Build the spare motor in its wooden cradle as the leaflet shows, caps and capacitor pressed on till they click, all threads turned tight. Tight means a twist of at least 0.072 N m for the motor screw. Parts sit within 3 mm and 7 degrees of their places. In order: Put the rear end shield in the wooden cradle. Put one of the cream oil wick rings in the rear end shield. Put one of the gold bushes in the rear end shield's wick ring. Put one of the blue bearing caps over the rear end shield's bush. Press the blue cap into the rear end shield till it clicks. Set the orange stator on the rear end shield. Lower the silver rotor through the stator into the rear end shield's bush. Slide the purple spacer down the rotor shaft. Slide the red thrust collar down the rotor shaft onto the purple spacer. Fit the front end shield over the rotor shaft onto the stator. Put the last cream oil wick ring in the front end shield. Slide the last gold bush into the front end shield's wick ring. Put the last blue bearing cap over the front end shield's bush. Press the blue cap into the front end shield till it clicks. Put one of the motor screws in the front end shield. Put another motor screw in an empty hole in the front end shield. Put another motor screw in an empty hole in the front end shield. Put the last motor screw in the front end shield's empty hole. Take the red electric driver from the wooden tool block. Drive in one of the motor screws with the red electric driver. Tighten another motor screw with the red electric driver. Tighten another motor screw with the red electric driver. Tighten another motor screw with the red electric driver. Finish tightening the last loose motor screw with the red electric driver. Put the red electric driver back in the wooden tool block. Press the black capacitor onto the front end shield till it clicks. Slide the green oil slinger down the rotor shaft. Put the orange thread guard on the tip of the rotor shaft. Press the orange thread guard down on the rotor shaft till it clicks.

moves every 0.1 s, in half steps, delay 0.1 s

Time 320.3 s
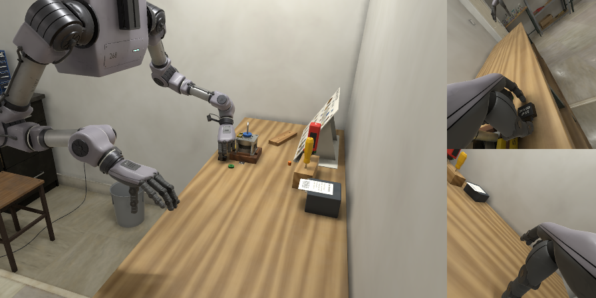C525 R461622425531593482593466484096t515488623i526605624m505606625r484606622l460602603e348588466 L505661584505600497504503600026t515482624i523426625m505457574r489460566l473462560e435582628

hold
Lt500497500
Lt500493500i500504500
Lt500490500i499507500
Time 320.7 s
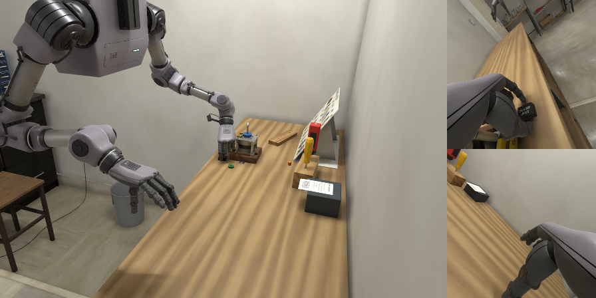C525 R461622425531593482593466484096t515488623i526605624m505606625r484606622l460602603e348588466 L505661584505600497504503600025t515481624i523426625m505457574r489460566l473462560e435581628

Lt500489500i499510500
Lt500496500i499510500
Lt500496500i500504500
Lt500496499i500502499
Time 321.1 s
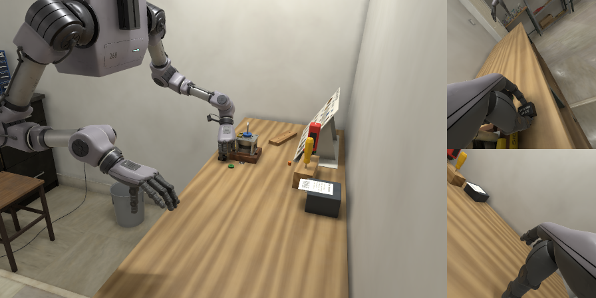C525 R461622425531593482593466484096t515488623i526605624m505606625r484606622l460602603e348588466 L505661584505600497504503600011t515472625i522434626m505457574r489460566l473462560e435581628

Lt501490497i500506498m500500497r500500497l500500498
Lt501487496i499511496
L496494495m500500497r500500497l500500497
L494488490t502488497i499513496m500500497r500500497
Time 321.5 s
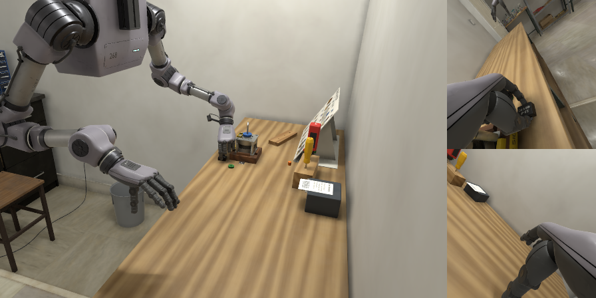C525 R461622425531593482593466484096t515488623i526605624m505606625r484606622l460602603e348588466 L505661584505600497504503600010t514470624i522434625m505456572r489460564l473462558e435581628

L494488478m500500497l500500498
L495492470t503488497m500500497r500500497l500500498
L495496464500492500500
L496498469500482500500m500500497r500499497l500500498
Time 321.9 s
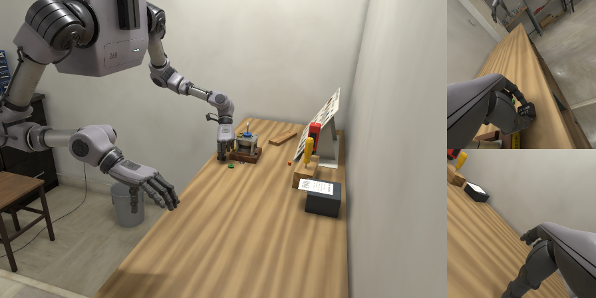C525 R461622425531593482593466484096t515488623i526605624m505606625r484606622l460602603e348588466 L504659580505600497503503600009t514470624i522435625m505456569r489460561l473462556e433582627

L496498471500472500500
L498500473500466500500m500500497r500499498l500499498
L496500471500464500500
L496500471500464500500m500499498r500499498l500499498
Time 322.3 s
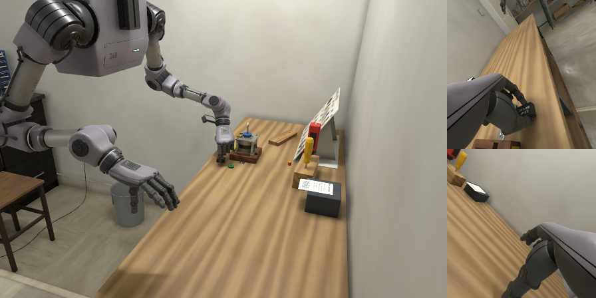C525 R461622425531593482593466484096t515488623i526605624m505606625r484606622l460602603e348588466 L503658574505600498486503599009t514470624i522435625m505456565r488459558l473462553e427585624

L496500471500462500500
L498500470499462498500
L496500471500464500500t504488497m500499499r500499500l500499499
L498498470500464500500
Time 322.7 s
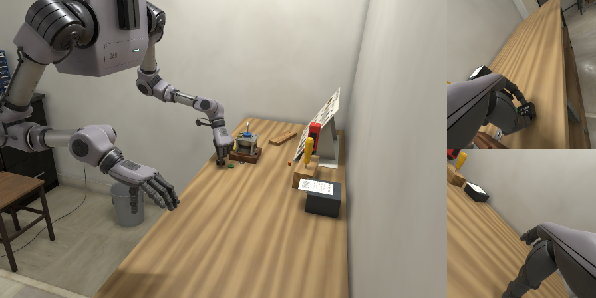C525 R461622425531593482593466484096t515488623i526605624m505606625r484606622l460602603e348588466 L502658567506600499457503590010t514470624i522435625m505455563r488458556l473461552e416591613

L496500471500464500500
L496500471502462499500
L495500473502464499500
L496500474502468499500
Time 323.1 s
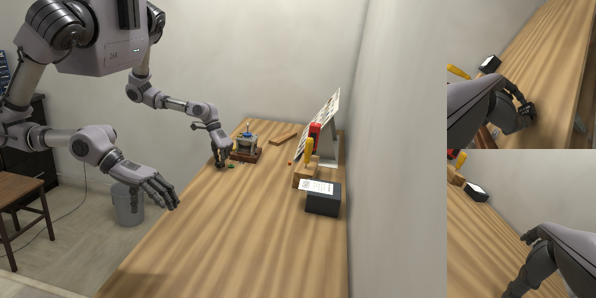C525 R461622425531593482593466484096t515488623i526605624m505606625r484606622l460602603e348588466 L502658562506600501435503576011t516470624i522435625m505455563r488457556l472460551e407595599

L497500476500472500500
L497500479500474500500
L498500483500476500500
L498502486500480500500
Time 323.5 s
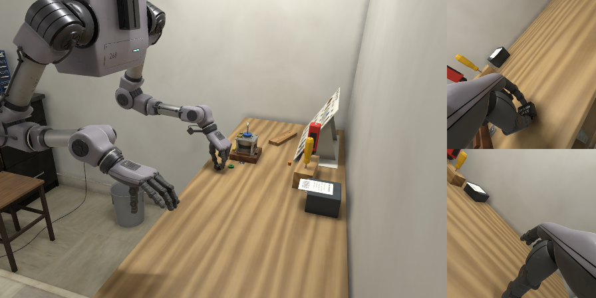C525 R461622425531593482593466484096t515488623i526605624m505606625r484606622l460602603e348588466 L501658558505600502423503563011t516470624i522435625m505455563r488457556l472460551e403597588

L499504487502484499500
L498508489502490499500t501487496l500499500
L499512493500494500500
L500512497
